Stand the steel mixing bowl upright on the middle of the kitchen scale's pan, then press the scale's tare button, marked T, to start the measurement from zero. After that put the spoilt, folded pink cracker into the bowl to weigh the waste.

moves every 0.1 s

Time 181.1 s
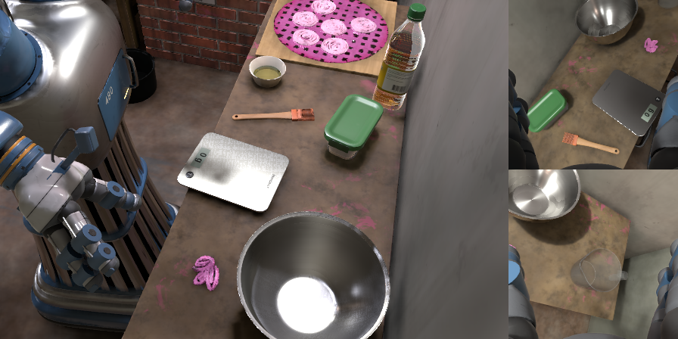C552 R459621323574560471498458409115t500428616i515570617m485570617e388524368 L487612445539551423408523469115t500572616i515429617m485429617e425524512

hold
R502504501503502499500t500505500i500494500m500494500
R506510503508506498500t500511500i500488500m500488500
R509514504512508498500t500511500i500489500m500489500
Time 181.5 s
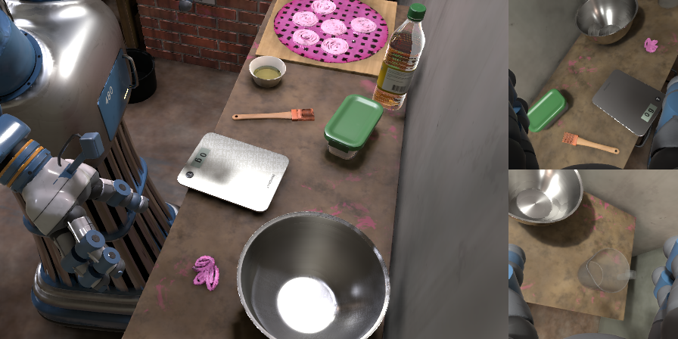C552 R461624324574561471492466406105t500435617i515562618m485562618e389525366 L487612445539551423408523469115t500572616i515429617m485429617e425524512

R509515503514509498500t500510499i500490499m500490499
R509515503514510497500t500510499i500490499m500490499
R509516504514510497500t500511500i500489500m500489500
R509516504515510497500t500511500i500488500m500488500
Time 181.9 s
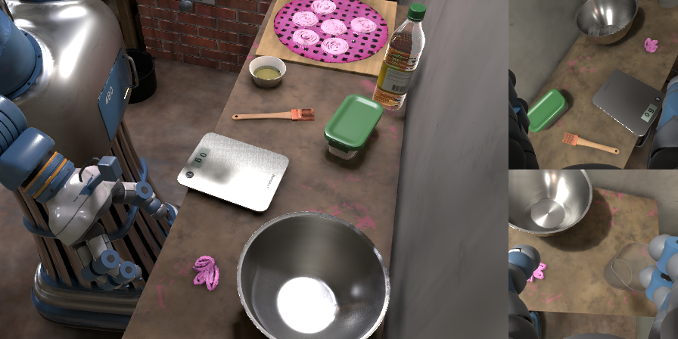C552 R465631325572564474476488404082t500447616i515551617m485551617e394528360 L487612445539551423408523469115t500572616i515429617m485429617e425524512

R510516504515510497500t500512500i500488500m500488500
R510516503514510497500t500511500i500488500m500488500
R510517503514510497500t500511500i500489500m500489500
R510517503514510497500t500504500i500497500m500497500
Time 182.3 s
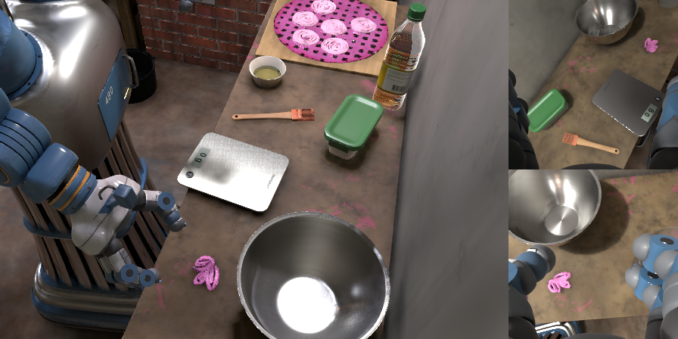C552 R470639327571566478461511408057t500459616i515539618m485539618e400533355 L487612445539551423408523469115t500572616i515429617m485429617e425524512

R509517503514509498500t500512497i500490498m500490498
R509517503514509498500t500502500i500499500m500499500
R510518502514510497500t500508498i500493499m500493499
R511519502515510497500t500499501i500501501m500501501
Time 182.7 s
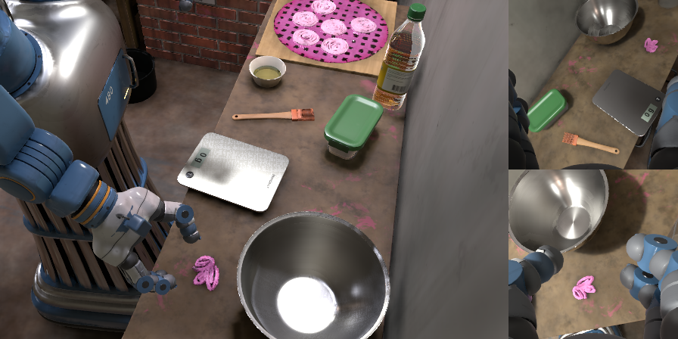C552 R475647328571568482449532420046t500465615i515534617m485534617e405539349 L487612445539551423408523469115t500572616i515429617m485429617e425524512

R511520502515509497500
R512520502514509497500i500502500m500502500e507521483
R511520502514510497500i500501500m500501500
R511520502515510497500
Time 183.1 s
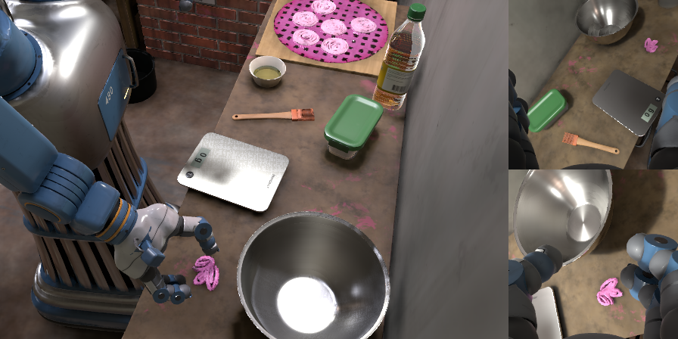C552 R480656329572568487440551438049t500464616i515535617m485535617e408548342 L487612445539551423408523469115t500572616i515429617m485429617e425524512

R511520502515509497500
R511521501514509497500
R512521501514510497500
R511519501514510497500
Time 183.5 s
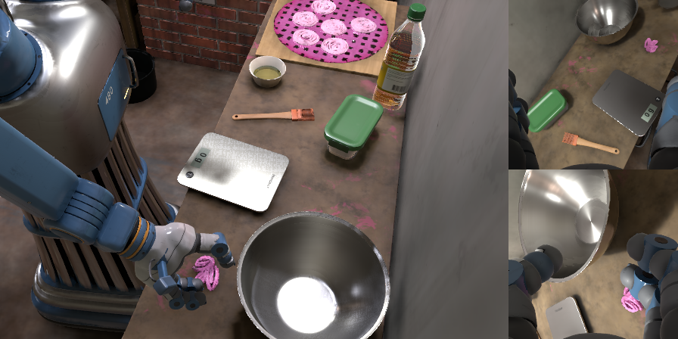C552 R485666329573567492436566461049t500463616i515535617m485535617e411558335 L487612445539551423408523469115t500572616i515429617m485429617e425524512

R510518501513509497500
R507513500509506498500e498519490
hold
R499500500501500500500
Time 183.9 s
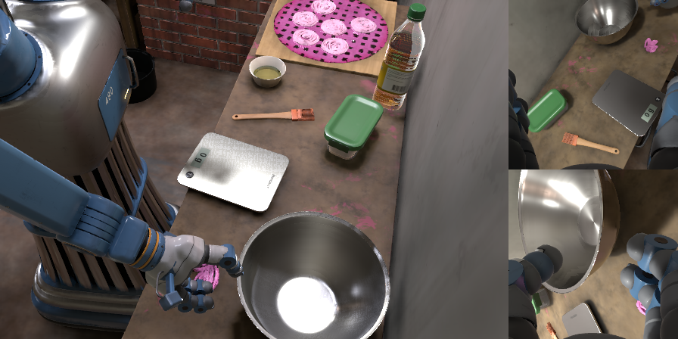C552 R488670329574566494435571473049t500463616i515535617m485535617e411566331 L487612445539551423408523469115t500572616i515429617m485429617e425524512

hold
Rt500501500i500499500m500499500
R503504499t500505500i500495500m500495500
R508511497
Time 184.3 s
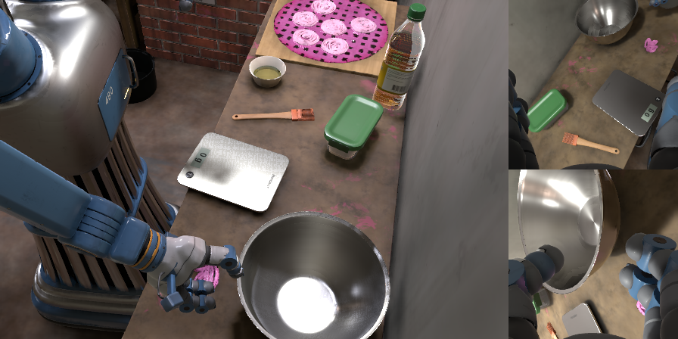C552 R489672329574566494435571473045t500466616i515534617m485534617e411567331 L487612445539551423408523469115t500572616i515429617m485429617e425524512

R513518495t500505500i500495500m500495500
R517522495t500505500i500495500m500495500
R518523495t500505500i500495500m500495500
R517523495t500505500i500495500m500495500
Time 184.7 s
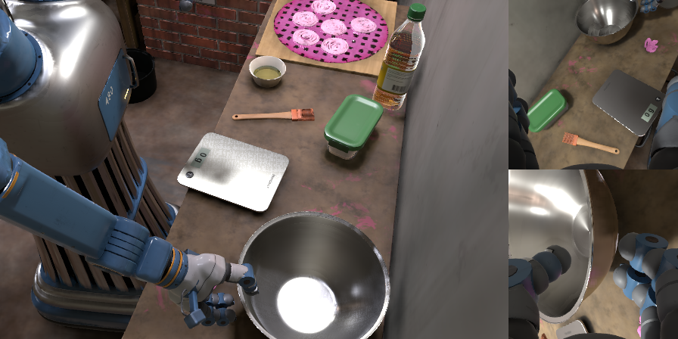C552 R496682327574567494435571473035t500471616i515528617m485528617e416577330 L487612445539551423408523469115t500572616i515429617m485429617e425524512

R514520497t500505500i500495500m500495500
R510515498t500505500i500495500m500495500e507518499
R506508499t500505500i500495500m500495500e503511499
Rt500506500i500495500m500495500e502504500
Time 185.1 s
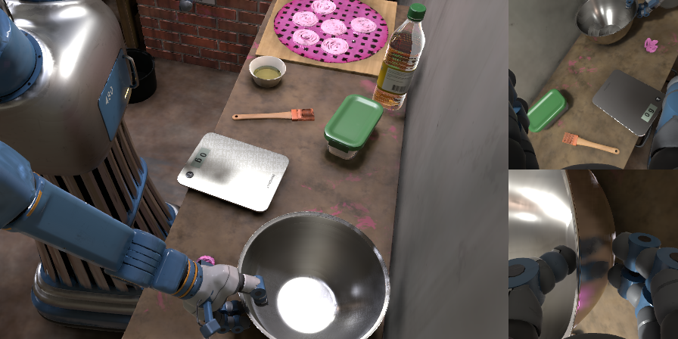C552 R500687326574567494435571473024t500476616i515523618m485523618e420585329 L487612445539551423408523469115t500572616i515429617m485429617e425524512

R500500500t500506500i500494500m500494500
Rt500506500i500494500m500494500
Rt500506500i500499500m500494500
Rt500506499m500494499
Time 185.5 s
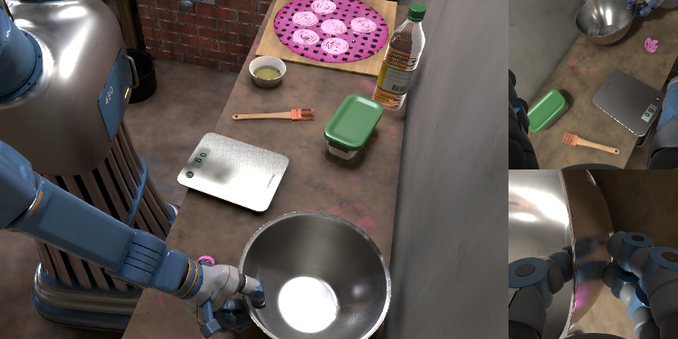C552 R500687326574567494435571473013t500483616i515520618m485518618e420585329 L487612445539551423408523469115t500572616i515429617m485429617e425524512

Rt500506500i500501499m500493501
Rt500503500i500499499m500496501
Rt500508495i500490496m500492495
Rt500516487i500484492m500485489
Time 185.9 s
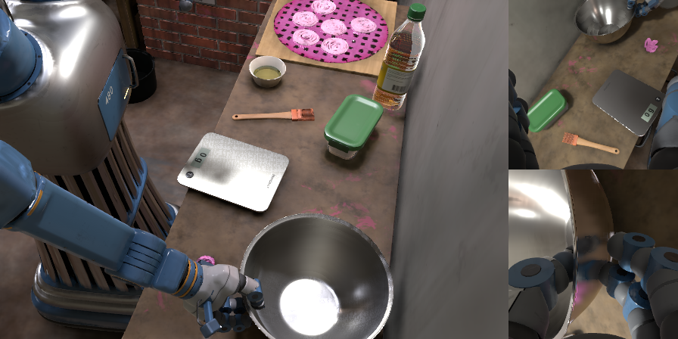C552 R500687326574567494434570473009t500486616i515519617m485515619e420585329 L487612445539551423408523469115t500572616i515429617m485429617e425524512

Rt500521482i500480488m500481485
Rt500519484i500482489m500482486
Ri500482490m499480486
Rt500518486
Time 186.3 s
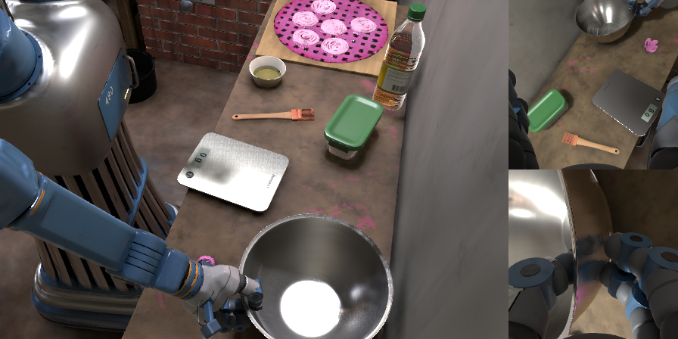C552 R500688326574567494434570473006t500488614i515518617m485515618e420585330 L487612445539551423408523469115t500572616i515429617m485429617e425524512

hold
hold
hold
R499497500
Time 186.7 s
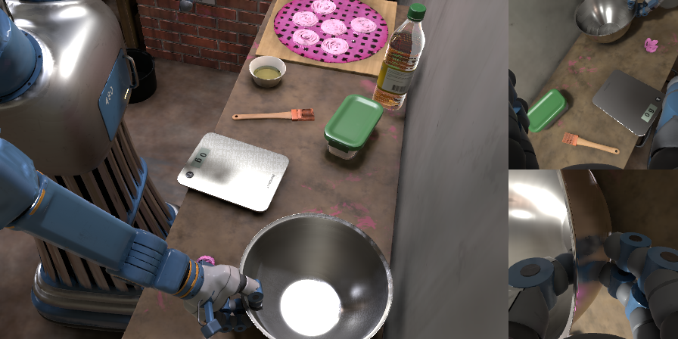C552 R500687326574567494434570473006t500488614i515517617m485515618e421584330 L487612445539551423408523469115t500572616i515429617m485429617e425524512

hold
R499498501
hold
hold
R499490503500497499500
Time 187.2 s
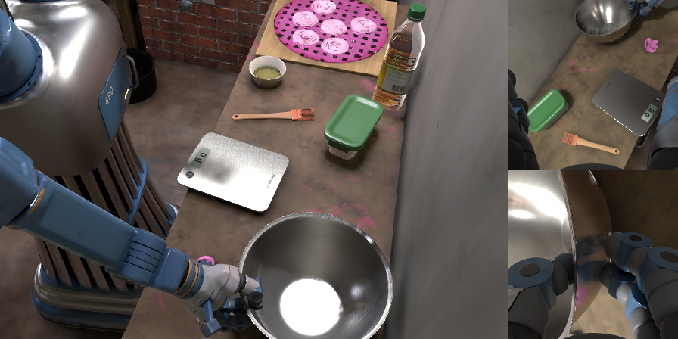C552 R500687326574567494434570472006t500487614i515517617m485515618e420584330 L487612445539551423408523469115t500572616i515429617m485429617e425524512

R497480508501494499500
R493472519501489500500
R488471530501485500500m498480485e474484494
R486480540502484500500e477491494
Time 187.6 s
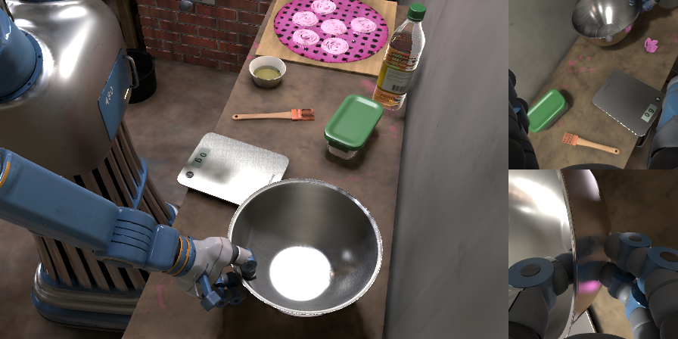C552 R497676336572569508439569461006t500487614i515517617m485515618e414576329 L487612445539551423408523469115t500572616i515429617m485429617e425524512

R484491547502484500500e486496496
R483496551502484500500e492498498
R483498552502484500500e496500499
R483499552502484500500e500501500
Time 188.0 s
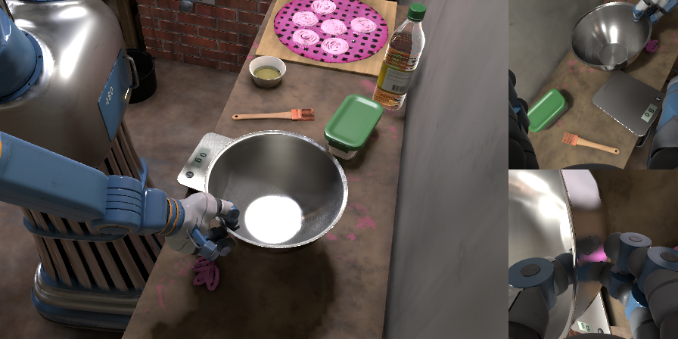C552 R490674358567570526449569449006t500487614i515517617m485515618e411573329 L487613445539551423408523469115t500572616i515429617m485429617e425524512

R482499551502484501500e505501502
R482501549502485501500e507501502
R484503547502486500500e512503504
R487507540502490500500e517505506
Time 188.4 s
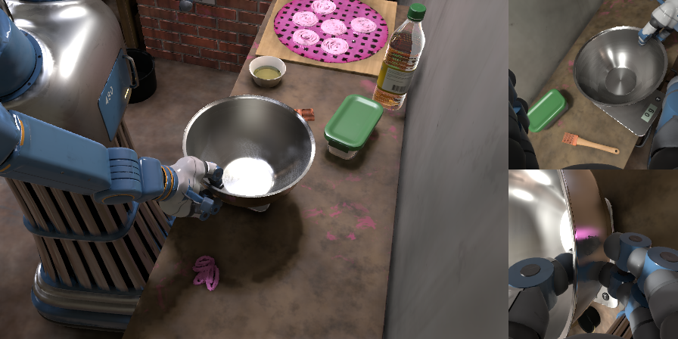C552 R482676379558570541460568439006t500487614i515517617m485515618e416572331 L487613445539551423408523469115t500572616i515429617m485429617e425524512

R490510532501494500500e518507506
R492510522t500517487i501483490m498479485e516509505
R494509513e511508503
R497505506502500499500e504506500
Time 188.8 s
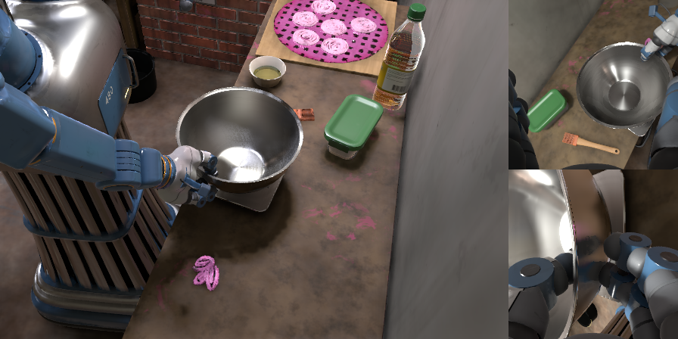C552 R480680387556571543461568438006t500487614i515517617m485515618e424574335 L487613445539551423408523469115t500572616i515429617m485429617e425524512

Re500504499
L499499500
hold
hold
hold
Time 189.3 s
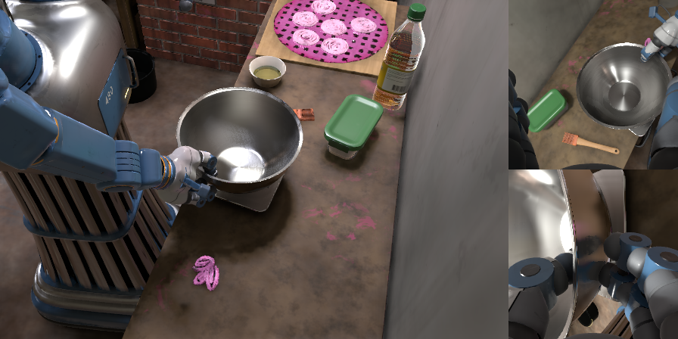C552 R479680387556570543461569438006t500487614i515517617m485515618e425574335 L487612445539551423408523469115t500572616i515429617m485429617e425524512

R500499501
R500499501502500499500
hold
hold
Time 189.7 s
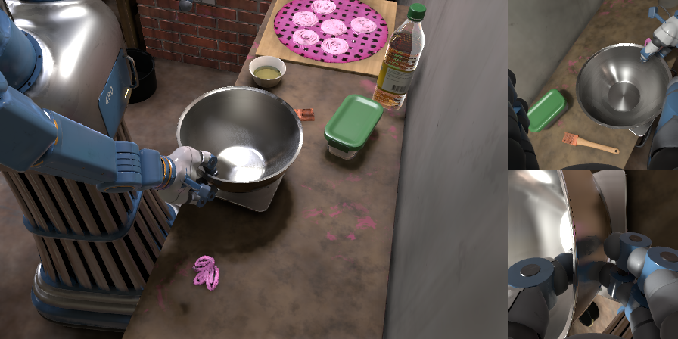C552 R480680387557570544462569439006t500487614i515517617m485515618e425575335 L487612445539551423408523469115t500572616i515429617m485429617e425524512

R499503499501500498500
R500507498500500496500e499512496
R500508498500500495500m498479484e500513496
R501506498501500496500e499512496
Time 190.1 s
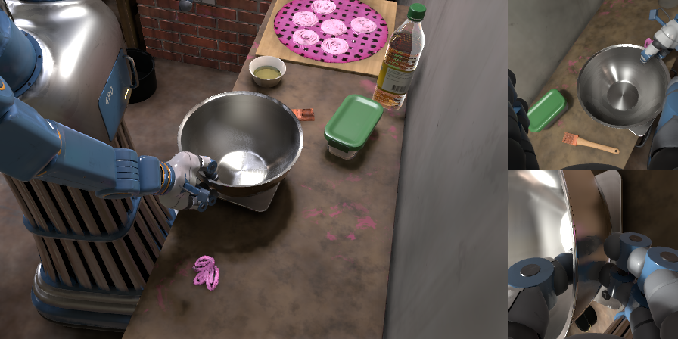C552 R480684386560568543465570438006t500487614i515517617m485515618e426578334 L487612445539551423408523469115t500572616i515429617m485429617e425524512

R500504499501500497500e498507496
Re497505497
Re496502497
Re496501497
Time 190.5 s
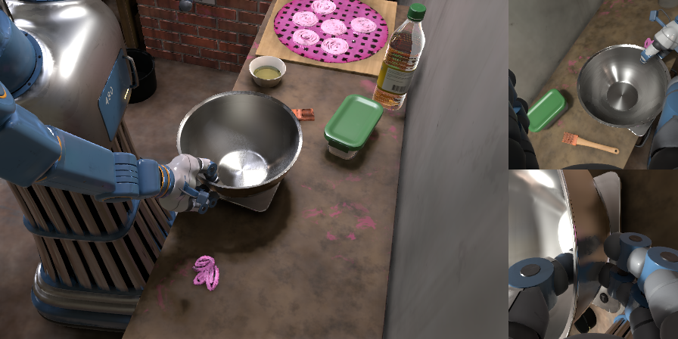C552 R480684386561567543466571438006t500487614i515517617m485515617e425580333 L487612445539551423408523469115t500572616i515429617m485429617e425524512

Re498501498
Re499501499
Re499501499
Re496501497
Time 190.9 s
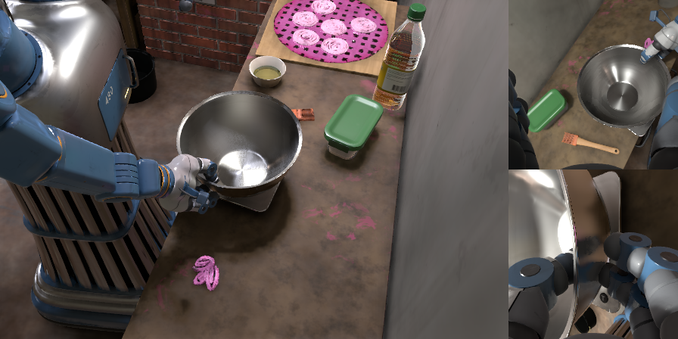C552 R480684386561567543466571438006t500487614i515517617m485515617e425580333 L487612445539551423408523469115t500572616i515429617m485429617e425524512

hold
R499500500500500500500t500515490i502485492m498482487
Rt500508497i502492497m498490494
R500499501500500500500t500487507i501513505m498512504
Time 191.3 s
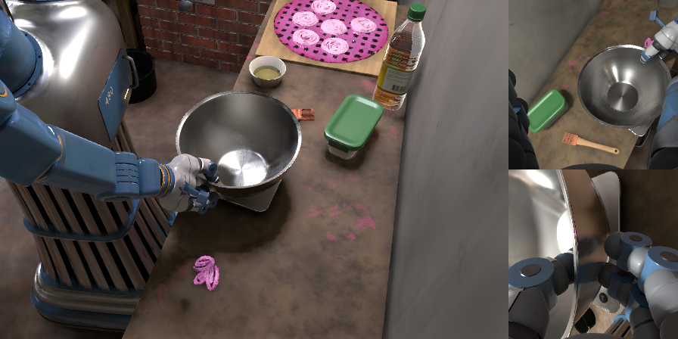C552 R480684386561567542466570438007t500487615i516518618m485515617e426580333 L487612445539551423408523469115t500572616i515429617m485429617e425524512

Rt500456506i500532505m499537505
Rt500449502i500547501m500549502
Rt500458498i499539498
Rt500474494
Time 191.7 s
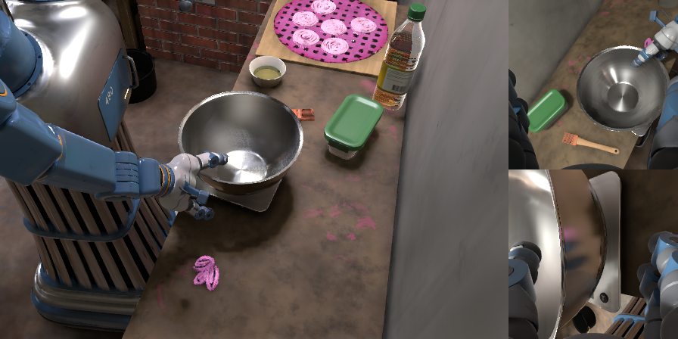C552 R480684386561567543466570438094t500441621i515558622m484556622e426579334 L487612445539551423408523469115t500572616i515429617m485429617e425524512

Rt500485495i499516495m501518495
Rt500490496
R499499499t500496498i500503498m500504497
R493494494498497499500t500506499i500494499m500494499e490495496
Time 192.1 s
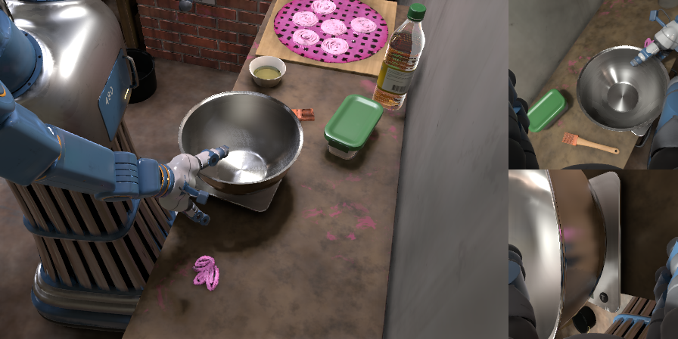C552 R480684386561567543466570437115t500430616i515567618m485567619e425579333 L487612445539551423408523469115t500572616i515429617m485429617e425524512

R487489488495494497500t500510499i500490499m500490499e481489493
R481487478493492495500t500510499i500491499m500491499
R476487471492490495500t500509499i500491499m500491499
R477490473491489495500t500508500
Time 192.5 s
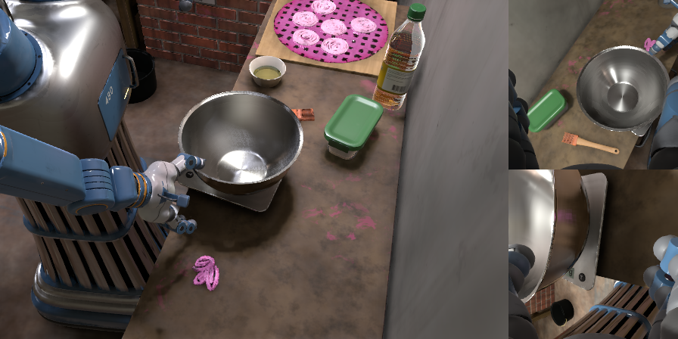C552 R471678375559568543480564426091t500442616i515556618m485556618e413573330 L487612445539551423408523469115t500572616i515429617m485429617e425524512

R481494480491489494500i500496500m500496500
R486499489490491493500t500501500i500499500m500499500
R488503497488494492500t500501500i500499500m500499500
R490505504486496492500t500510500i500491500m500491500
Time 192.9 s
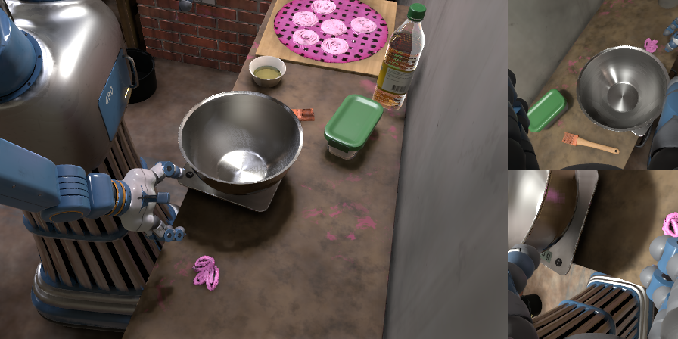C552 R464678372562568538496551414085t500445616i515553618m485553618e408570329 L487612445539551423408523469115t500572616i515429617m485429617e425524512

R491507507486499491500t500501500i500498500m500499500
R492510510485500490500t500503500i500497500m500497500
R492512512484500491500t500498500i500501500m500501500e521523501
R492514516484500491500
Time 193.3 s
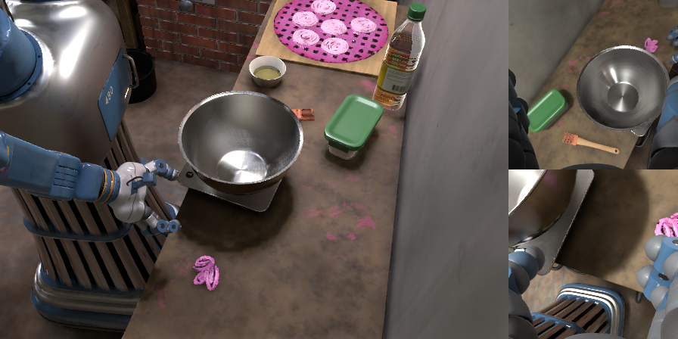C552 R461683376572566523502530405079t500449616i515550618m485550618e417576330 L487612445539551423408523469115t500572616i515429617m485429617e425524512

R491515519485499491500
R491517522485499491500
R492519526485500490500
R493520528485500490500
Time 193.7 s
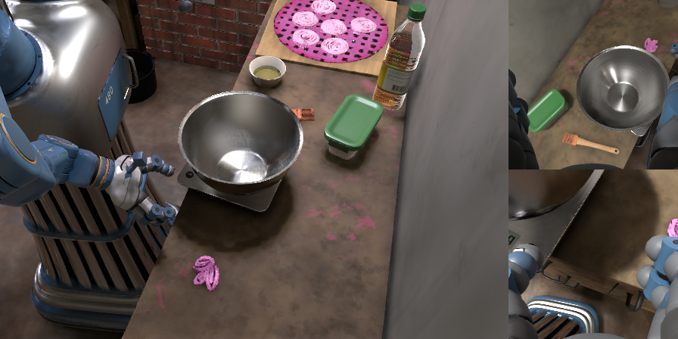C552 R457691387580559509506507400080t500448616i515550618m485550618e426598331 L487612445539551423408523469115t500572616i515429617m485429617e425524512

R494519527486500491500e511566514
R495516523487500492500e506557516
R496512518489500493500
R498507510494500496500
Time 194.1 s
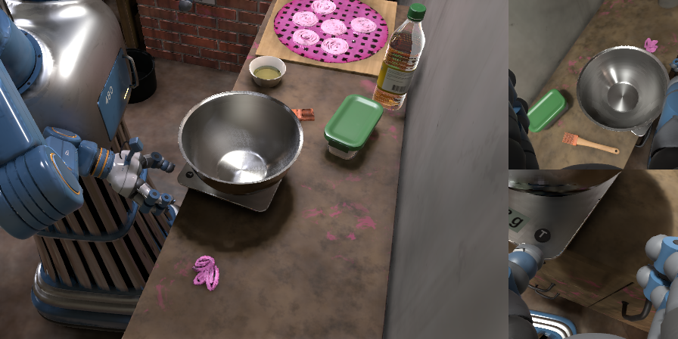C552 R455698397586551500506489401080t500448616i515550618m485550618e430623338 L487612445539551423408523469115t500572616i515429617m485429617e425524512

hold
hold
hold
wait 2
R510500501
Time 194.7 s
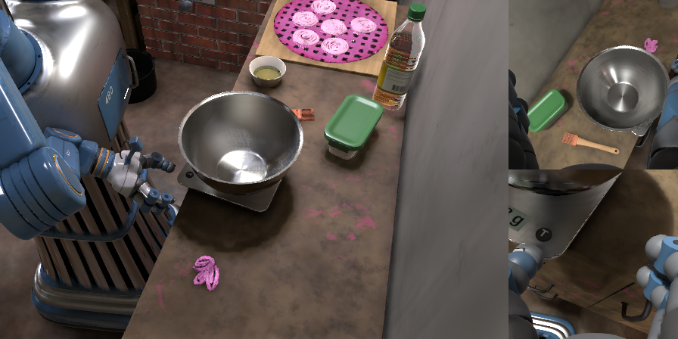C552 R455698397586550499506488401080t500448616i515550618m485550618e431625339 L487612445539551423408523469115t500572616i515429617m485429617e425524512

R519501501
R521503501
R517505501
R509507501
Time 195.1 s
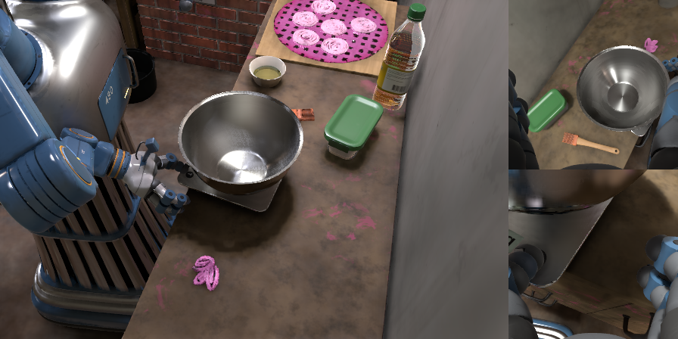C552 R463700397586550499506488401080t500448616i515550618m485550618e434623341 L487612445539551423408523469115t500572616i515429617m485429617e425524512

R502507501
R500506500
R500505500
hold
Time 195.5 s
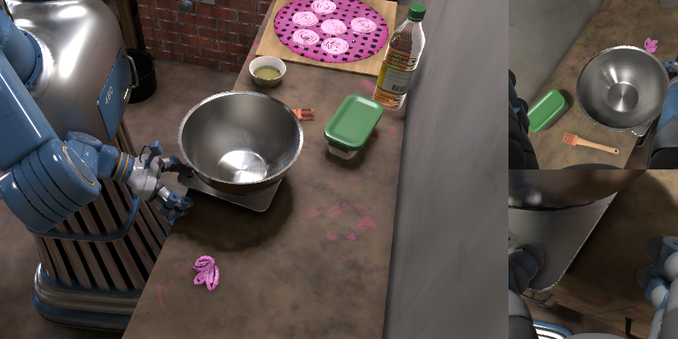C552 R464702397587550500506489401079t500448616i515550618m485550618e434624342 L487612445539551423408523469115t500572616i515429617m485429617e425524512

Rt500500499
hold
Rt500499499
R499501499
R499497500
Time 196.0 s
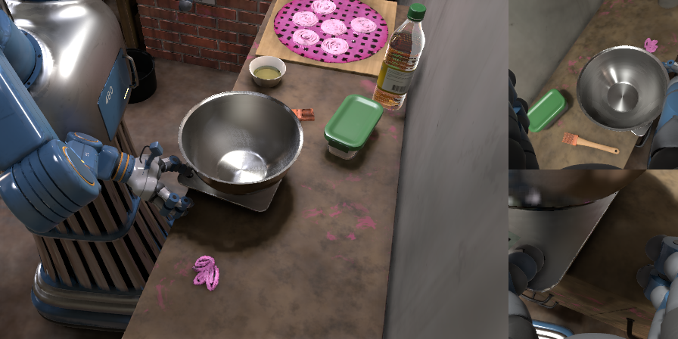C552 R464702397587550500506489401080t500448615i515550618m485550618e434625342 L487612445539551423408523469115t500572616i515429617m485429617e425524512

R499493500499501500500e498498497
R498492496504503501500
R497493492509506502500
R496494489513508503500t500500501
